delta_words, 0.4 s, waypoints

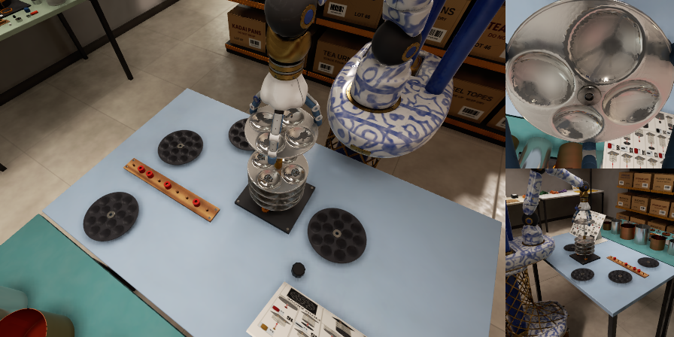R 50 431 409, 1 100 0, 70 0 -71, 142, tips 0 -87 144, 74 43 144, -74 42 144. Base. Camera 1515, -2 82 58, 100 3 0

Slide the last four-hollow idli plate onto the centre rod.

R down 35 away 1 ccw 1 close 1t500505502i493495504m507497503 B500500500
